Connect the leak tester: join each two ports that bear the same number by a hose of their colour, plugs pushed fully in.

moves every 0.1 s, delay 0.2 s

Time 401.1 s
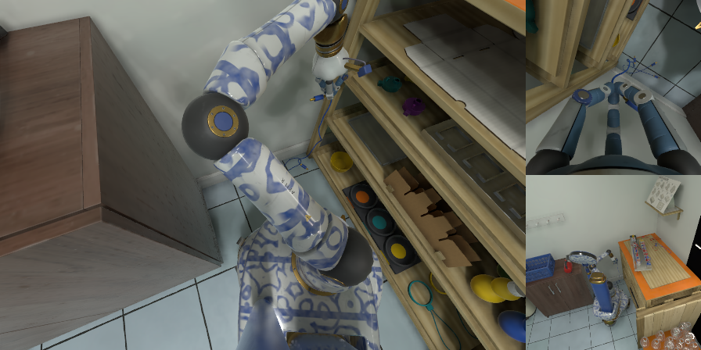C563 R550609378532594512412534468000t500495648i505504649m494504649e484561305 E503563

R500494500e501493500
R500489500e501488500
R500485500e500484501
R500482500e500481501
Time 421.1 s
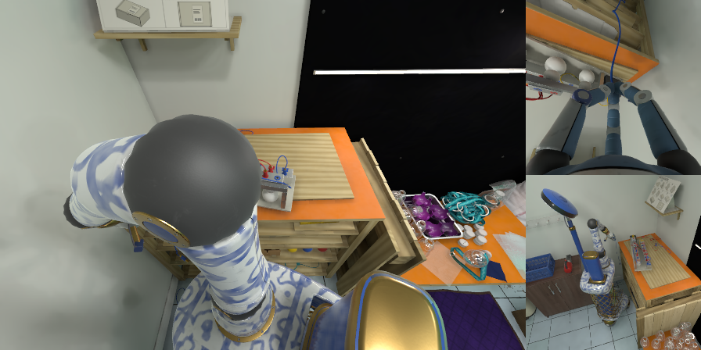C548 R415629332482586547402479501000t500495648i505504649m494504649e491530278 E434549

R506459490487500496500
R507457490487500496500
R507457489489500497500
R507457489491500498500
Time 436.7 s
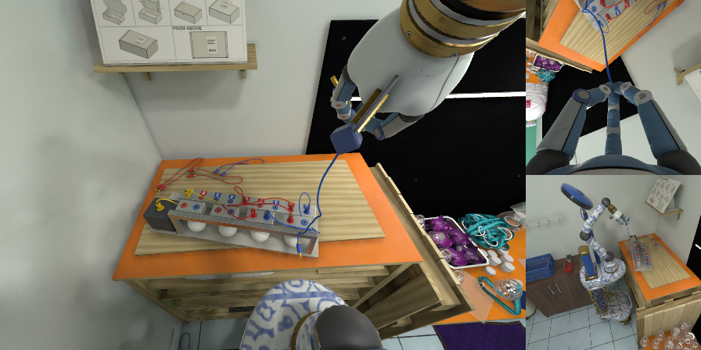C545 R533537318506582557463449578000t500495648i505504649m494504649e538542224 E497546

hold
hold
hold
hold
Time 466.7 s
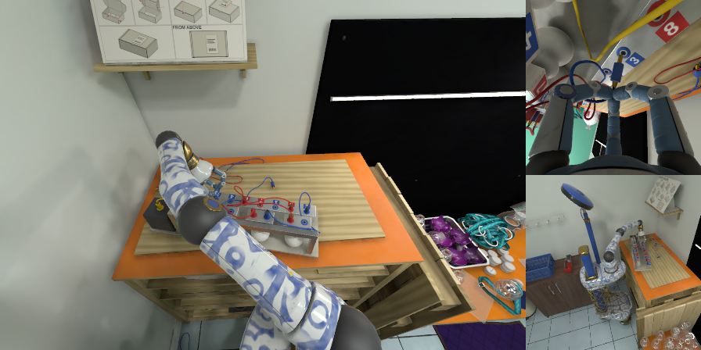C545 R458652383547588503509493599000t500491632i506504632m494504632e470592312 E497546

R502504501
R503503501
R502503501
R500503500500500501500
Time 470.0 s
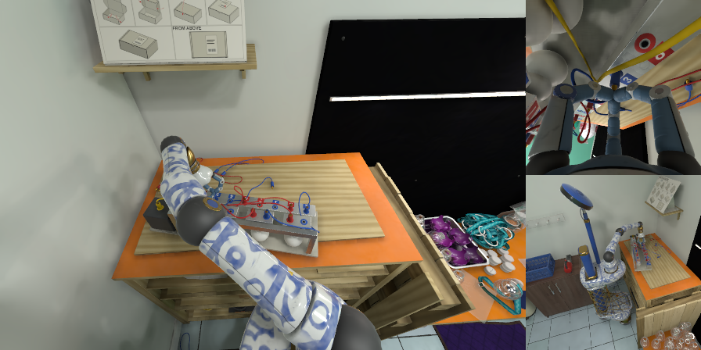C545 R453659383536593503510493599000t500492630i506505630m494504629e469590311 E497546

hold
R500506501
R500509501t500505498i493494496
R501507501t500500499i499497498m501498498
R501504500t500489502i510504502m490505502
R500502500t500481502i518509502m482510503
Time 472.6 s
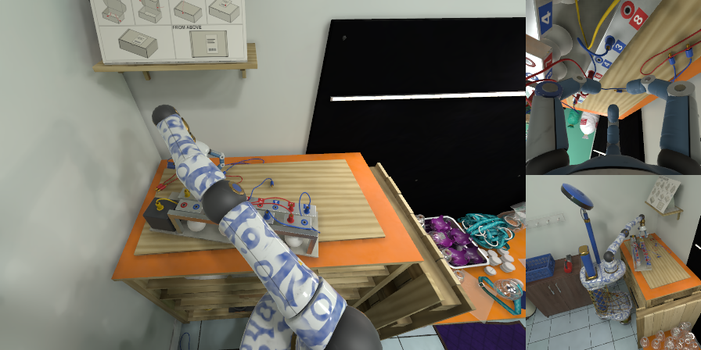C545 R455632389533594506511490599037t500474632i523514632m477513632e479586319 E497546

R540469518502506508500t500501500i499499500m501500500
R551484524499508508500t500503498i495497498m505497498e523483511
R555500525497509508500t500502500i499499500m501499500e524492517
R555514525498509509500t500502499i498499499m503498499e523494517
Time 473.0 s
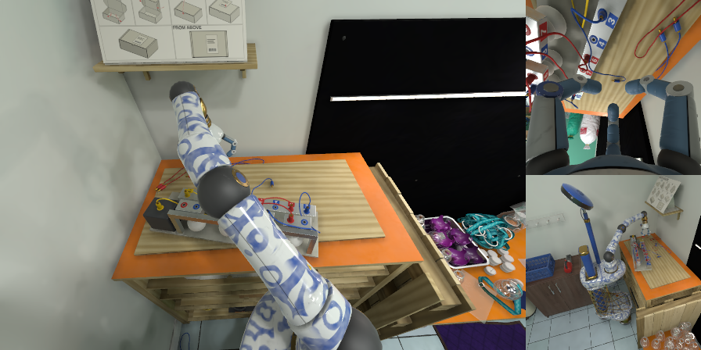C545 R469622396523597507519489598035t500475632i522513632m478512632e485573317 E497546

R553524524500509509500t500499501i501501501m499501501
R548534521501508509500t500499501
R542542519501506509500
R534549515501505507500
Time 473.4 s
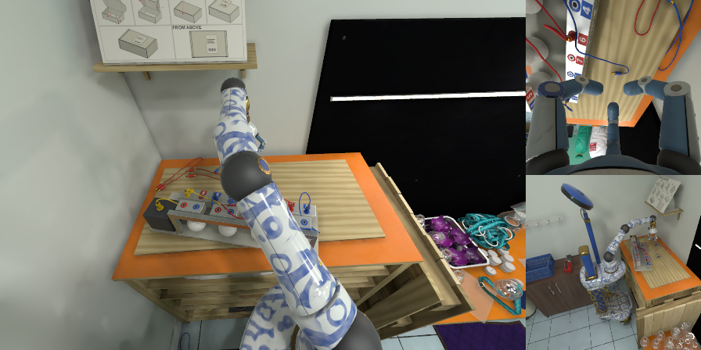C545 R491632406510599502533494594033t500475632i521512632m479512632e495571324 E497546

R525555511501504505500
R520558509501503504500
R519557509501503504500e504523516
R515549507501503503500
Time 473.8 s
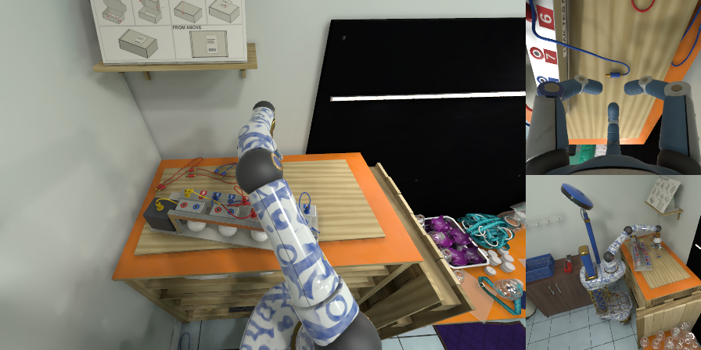C545 R504656412501600502540497592034t500475633i521513632m479512632e500577331 E497546

R509540504
R504528501
R501516500
R500507500
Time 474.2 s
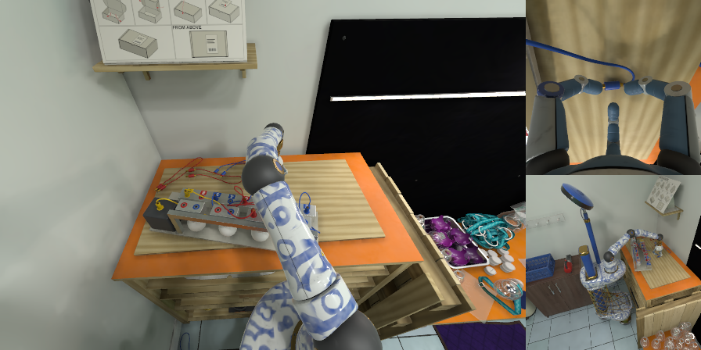C545 R508674414499600503542498591034t500475633i521513632m479512632e501585335 E497546

R499502500500500501500
hold
hold
hold
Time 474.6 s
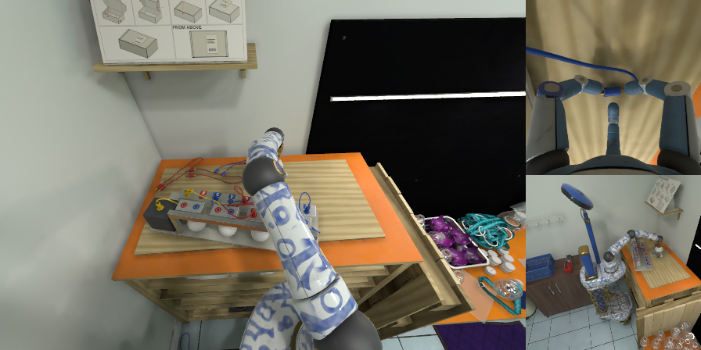C545 R508676414498600503542498591034t500475633i521513632m479512632e501586336 E497546

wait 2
R501501500
R501503499
R501504499
R501505499
R501506499500500499500
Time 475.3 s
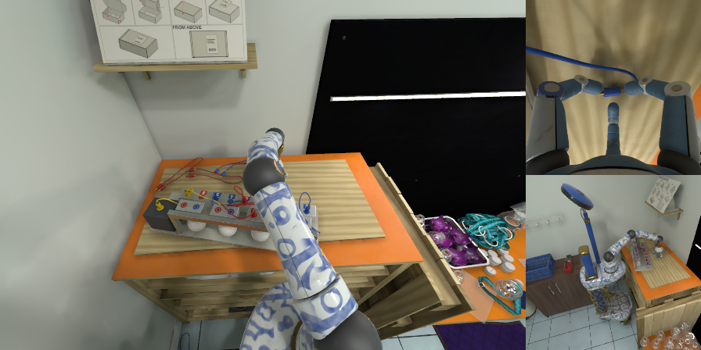C545 R508676414498600503542498591034t500475633i521513632m479512632e501586336 E497546

R500506500
R500504500
R500503500
R500503499
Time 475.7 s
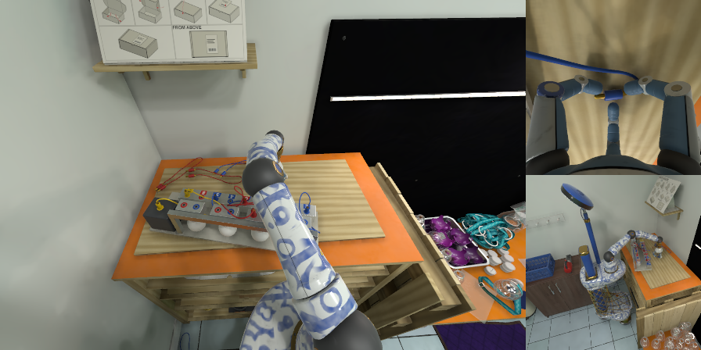C545 R508679414499600503542498591034t500475633i521513632m479512632e500587336 E497546

R500503500
R500503500
R501503500
R500503500
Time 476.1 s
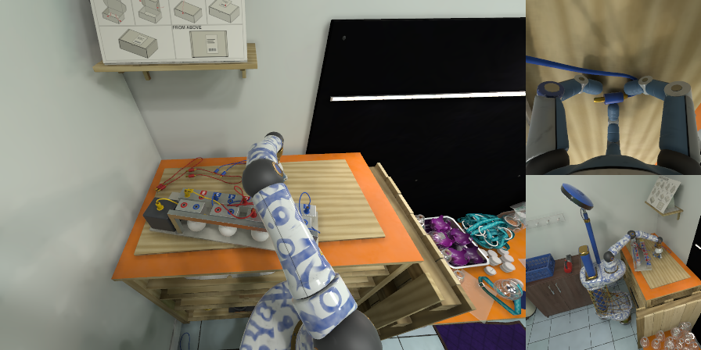C545 R508680414499600503542498591034t500475633i521513632m479512632e500588337 E497546

R500500500
hold
hold
hold
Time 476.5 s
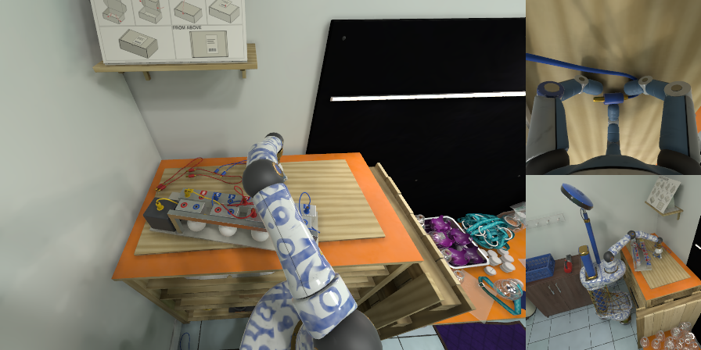C545 R508681414499600503542498591034t500475632i521513632m479512632e500588337 E497546

hold
hold
Rt500502500i499499500m502499500
R501500500t500501500m501499500
Rt500503499i496497498m504498498
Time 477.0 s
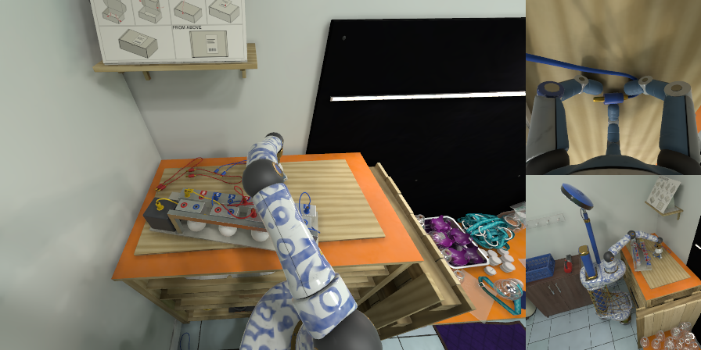C545 R508680414499600503542498591034t500475632i521513632m479512632e500588337 E497546

Rt500506497i493496496m507496496
Rt500507497i492495495m508495495
Ri494496497m507496497
Rt500504499i495497499
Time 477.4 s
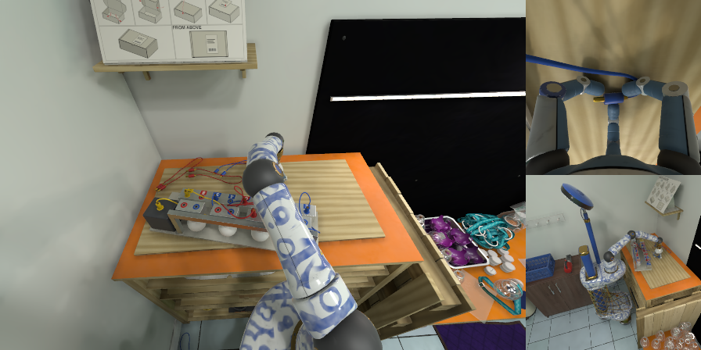C545 R508681414499600503542498591022t500480631i516509630m484509630e500588337 E497546

R500500500
R500501500t500503500i497499500m503498500
Rt500502500i499500500m501499501
R500501500
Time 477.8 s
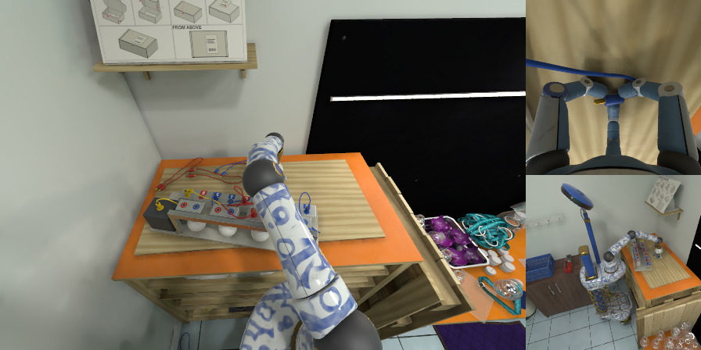C545 R508681414499600503542498591018t500482631i515508630m486508630e500588337 E497546

Rt500504499i496499499m505497499
Rt500506497i494497497m507496496
Ri493497497m508496496
Rt500506497
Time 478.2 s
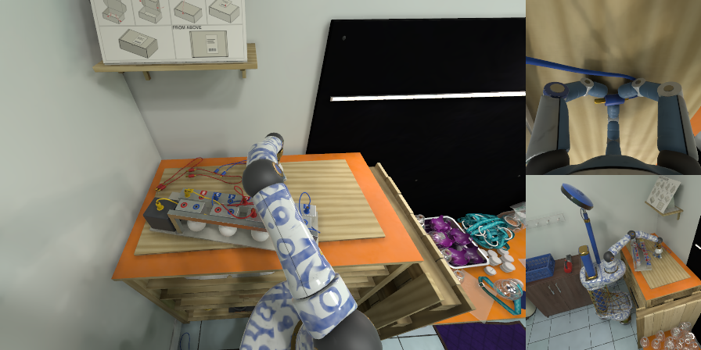C545 R508681414499600503542498591017t500483631i514507630m486508631e500588337 E497546

R500499500m508495496
R500497500
R500492500
R500487500
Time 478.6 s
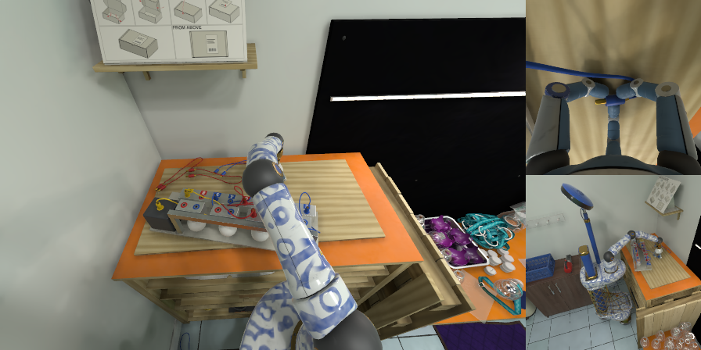C545 R508680413499600503542498591015t500484631i513506630m486509631e500588337 E497546

R500485500
R500486500
R500490500
hold
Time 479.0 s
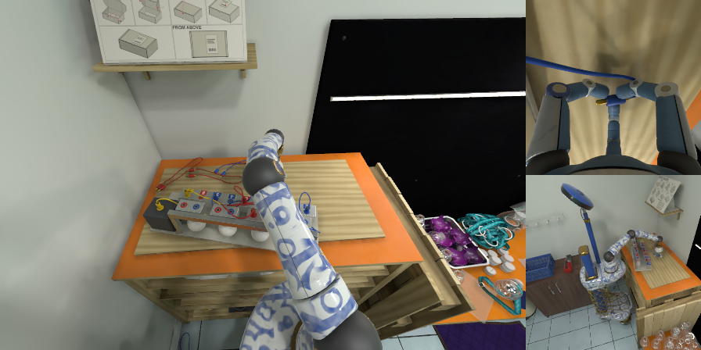C545 R508675414499600503542498591015t500485631i512506630m486509632e501585335 E497546

hold
hold
R501492499500494500500
R501482499500486500500
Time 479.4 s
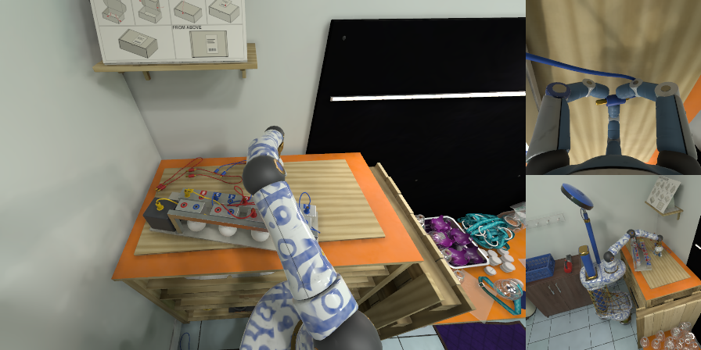C545 R508674414499600503542498591015t500485631i512506630m486509632e501584335 E497546

R502468498499476500500
R502458497499468499500
R503452497499464499500
R503453497499462500500e511481493
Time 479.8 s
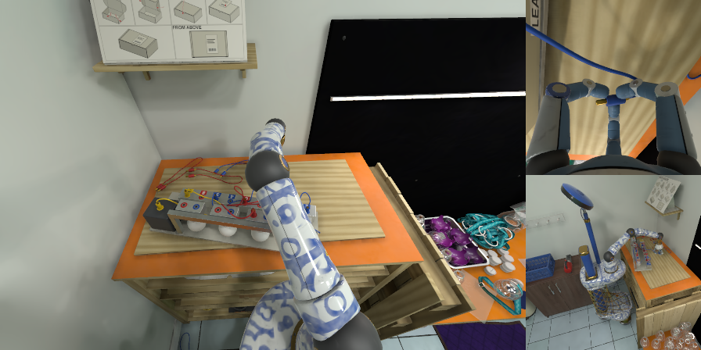C545 R509661413498600502510498600015t500485631i512506630m486509632e504577333 E497546

R503464497499462500500
R503475497499461500500
R503490497499461500500
R503505496500462500500
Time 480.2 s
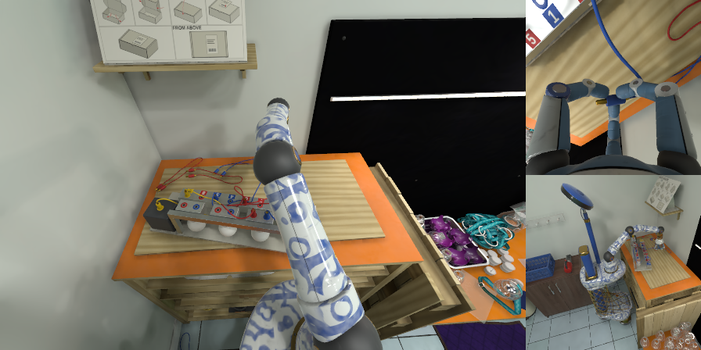C545 R510645411498600500453499588015t500485631i512506630m486509632e509570331 E497546

R502523497500464500500
R502539497499469500500
R502551498499478501500e498516509
R501555499500487501500
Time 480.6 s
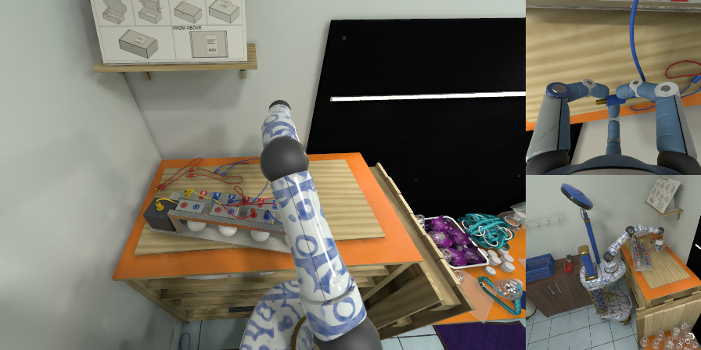C545 R511654410498600498415499552015t500485631i512506630m486509632e511571333 E497546

R500551499501493500500
R500544499501496500500
R500529500
R500514500t500505498i494498497
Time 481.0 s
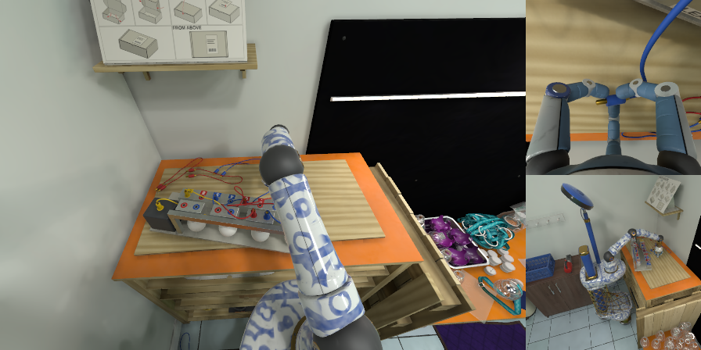C545 R512676409497600497408498539015t500485631i512506630m486509632e510579337 E497546

R501505500t500501499i498500499m505496497
Rt500495501i505504501m498500499
Rt500490502i510507502m493503500
Rt500490502i510508503m492504501
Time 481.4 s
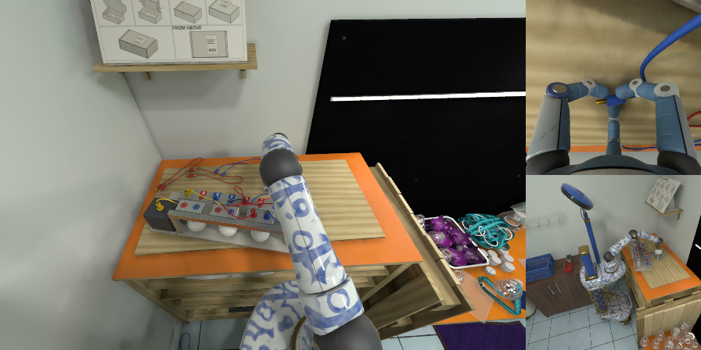C545 R512680409497600498408498539017t500483631i513506630m485510632e510581338 E497546

R500499500500499500500t500494501
Rt500498500m497501501
Ri502501501m499500500
R500499499
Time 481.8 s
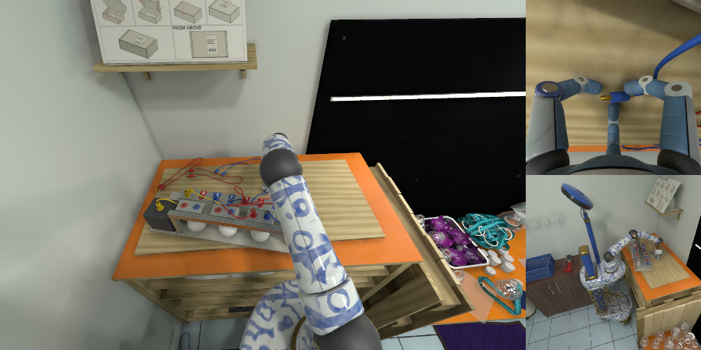C545 R512680410497600498408498538036t500474633i522513633m478513633e510581338 E497546

R500495499
R500490500
R500484500i499499500
R500480500
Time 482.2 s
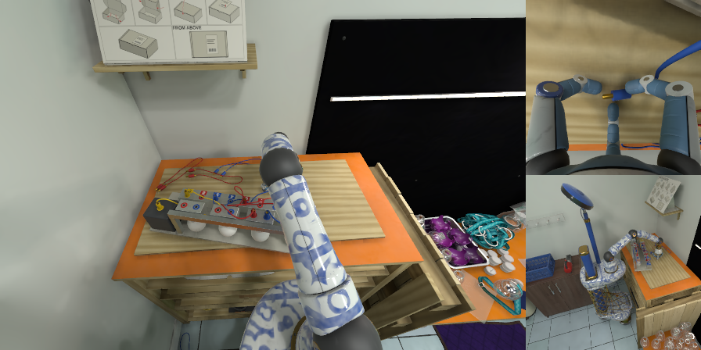C545 R512678409497600498408498538037t500474633i523514633m478513633e511580338 E497546

R500486500
hold
hold
hold
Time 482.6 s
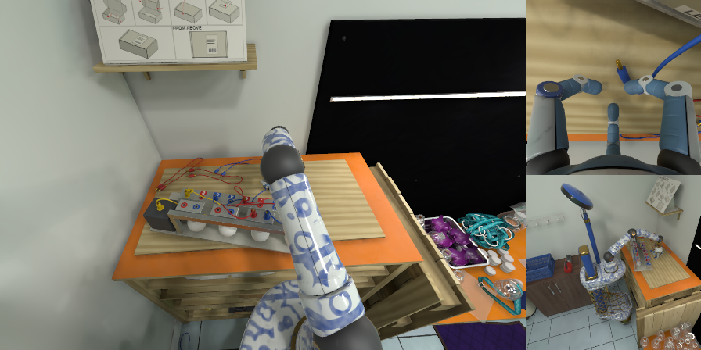C545 R512673409497600498408498539036t500474633i522513633m478513633e511577336 E497546

hold
hold
hold
R500495500t500505500i495497500m504498500
R500488500
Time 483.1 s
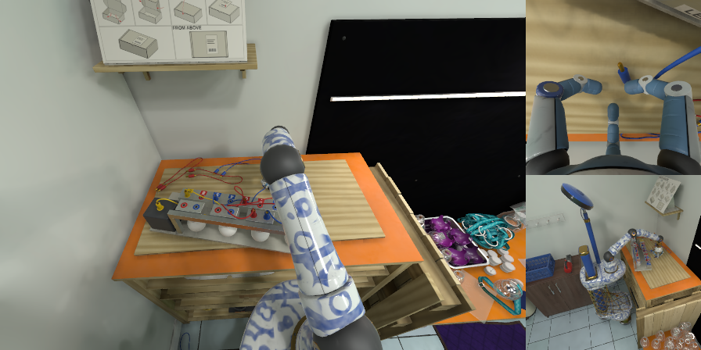C545 R512673409497600498408498538036t500474633i522513633m478513633e511577336 E497546

R499474500t500504500i495497500m504498500
R499461500500499498500t500503500i496498500m504497500
R496450501499497495500t500503500m504498500e494489490
R492449502498493491500t500501500i499500499m501500500
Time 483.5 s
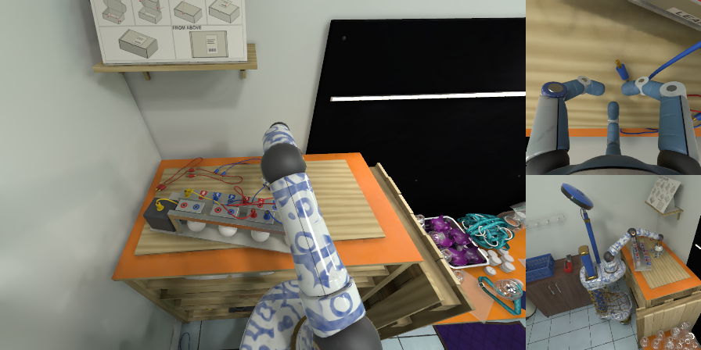C545 R511665410497600498408498538026t500479633i517510633m482511633e511573334 E497546

R483476505497485482500t500501499i496498498m503498498
R477510508495480474500t500501500i500499500m501499500
R481538507495485479500t500501499i498498499m502498499
R490553503497492489500t500504498i495497497m505497497
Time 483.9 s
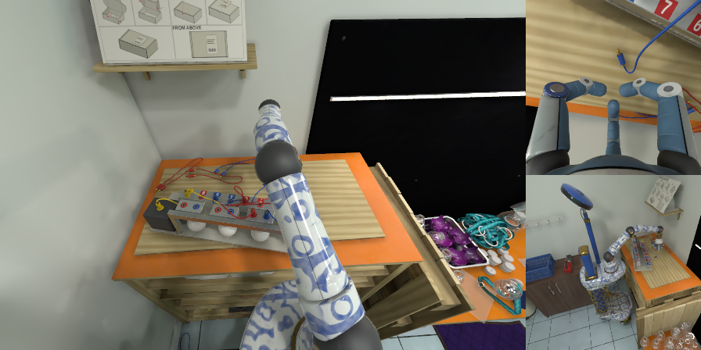C545 R507650411518598497404518523019t500481632i514508632m485509632e503580335 E497546

R497550501499496496500t500501500i501501500m499501500
R498539500t500500501
R499525500m497502502
R500514500i502501501
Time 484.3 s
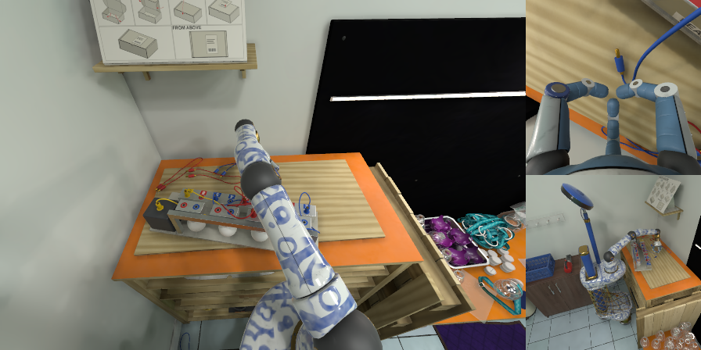C545 R504670412534594495407534511015t500483631i513507631m487508631e499594338 E497546

hold
hold
R500500499500500499500
hold
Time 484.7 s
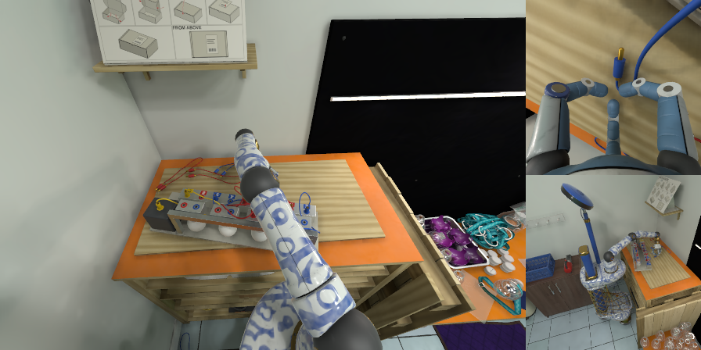C545 R503675413534594496406534511019t500483632i515509632m485509632e499595338 E497546

R500500500500500500500
hold
hold
hold
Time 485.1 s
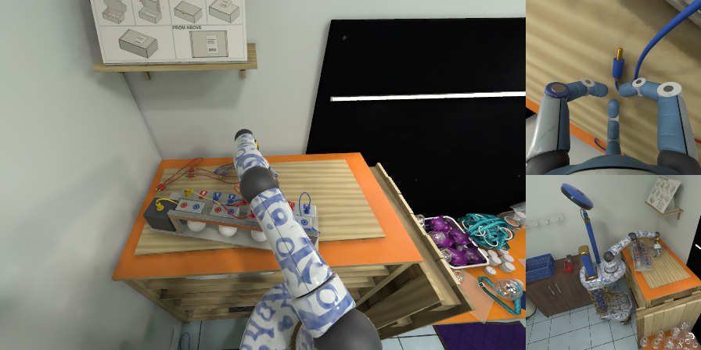C545 R503675412534594496407534511019t500483632i515509632m485509632e498596338 E497546

R503503499500509500500
R505506499501516500500
R504504500501512500500
hold
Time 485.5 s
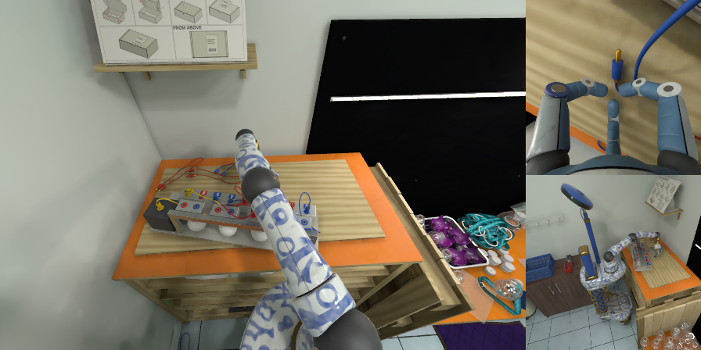C545 R504677412533594492409534522019t500483632i515509632m485509632e500598340 E497546

hold
R500500500
hold
hold
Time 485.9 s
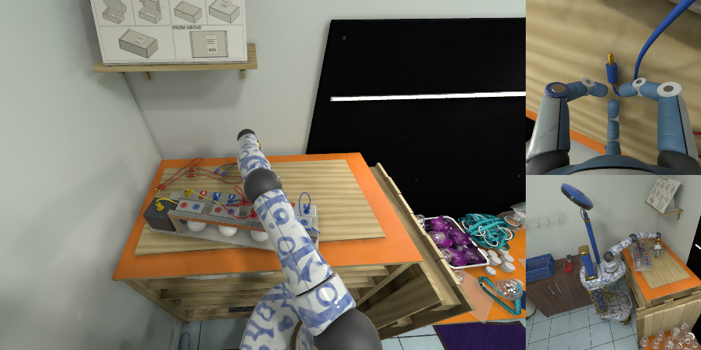C545 R505677412533594491410534526019t500483632i515509632m485509632e500599340 E497546

hold
R500502500
R500504500
R500505500
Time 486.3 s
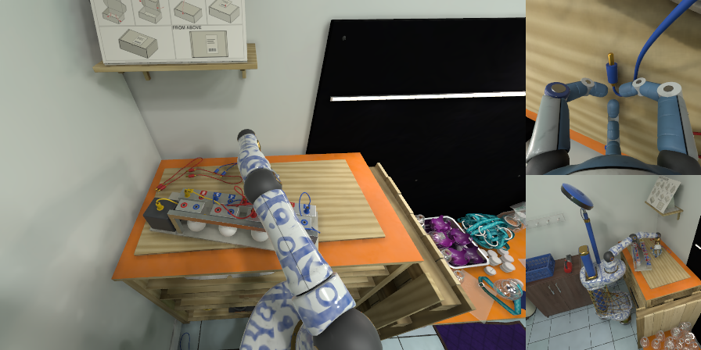C545 R505677412533594491410534525019t500483632i515509632m485509632e500599340 E497546

R500504500
R501503500
R501503500
R500504500
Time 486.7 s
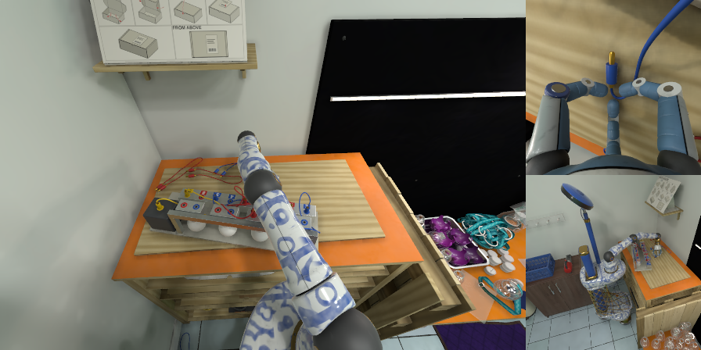C545 R505679412533594491410534525019t500483632i515509632m485509632e500600340 E497546

R500499500
Ri500501501
hold
hold
